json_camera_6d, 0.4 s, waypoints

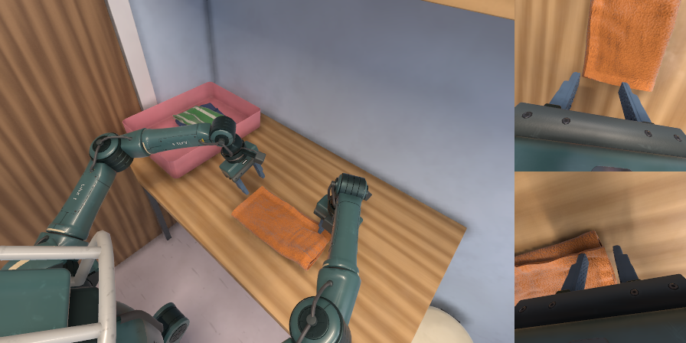R 203 179 775, -4 67 74, 71 54 -45, 40. L -13 32 831, 35 64 69, -68 68 -28, 61. Base. Camera 1475, 2 -69 -72
{"right": {"position": [0.203, 0.179, 0.775], "rotation": [0.700, -0.511, 0.500, 0.714, 0.535, -0.452], "gripper": 0.040}, "left": {"position": [-0.013, 0.032, 0.831], "rotation": [0.647, 0.369, -0.668, -0.678, 0.678, -0.282], "gripper": 0.061}, "base": [0.000, 0.000, 0.000]}

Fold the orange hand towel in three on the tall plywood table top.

{"right": {"position": [0.202, 0.182, 0.780], "rotation": [0.700, -0.511, 0.499, 0.713, 0.538, -0.449], "gripper": 0.040}, "left": {"position": [-0.012, 0.032, 0.832], "rotation": [0.653, 0.362, -0.665, -0.674, 0.678, -0.293], "gripper": 0.061}, "base": [0.000, 0.000, 0.000]}
